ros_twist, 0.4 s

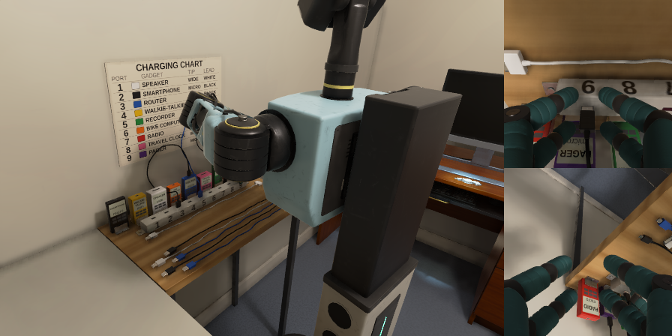R 427 -328 137, 30 28 -91, -69 73 0, 27, tips 19 -22 131, 19 22 131, -19 19 131, -19 -18 131. L 492 -114 54, 40 4 -92, -14 99 -2, 17, tips 19 17 132, 19 -16 131, -19 -20 131, -19 20 131. Base. Camera -322 557 579, 68 -60 -42, -65 -76 5

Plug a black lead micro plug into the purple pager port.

right_twist: {linear: {x: -0.001, y: 0.000, z: 0.000}, angular: {x: 0.00, y: 0.00, z: 0.00}}
right_gripper: {position: 0.027}
right_thumb: {thumb_x: 0.000, thumb_y: 0.000, thumb_z: 0.000}
right_index: {index_x: 0.000, index_y: 0.000, index_z: 0.000}
right_middle: {middle_x: 0.000, middle_y: 0.000, middle_z: 0.000}
right_ring: {ring_x: 0.000, ring_y: 0.000, ring_z: 0.000}
left_twist: {linear: {x: 0.002, y: -0.001, z: 0.007}, angular: {x: 0.00, y: 0.00, z: 0.00}}
left_gripper: {position: 0.017}
left_thumb: {thumb_x: 0.000, thumb_y: 0.000, thumb_z: 0.000}
left_index: {index_x: 0.000, index_y: 0.000, index_z: 0.000}
left_middle: {middle_x: 0.000, middle_y: 0.000, middle_z: 0.000}
left_ring: {ring_x: 0.000, ring_y: 0.000, ring_z: 0.000}
cmd_vel: {linear: {x: 0.000, y: 0.000}, angular: {z: 0.000}}
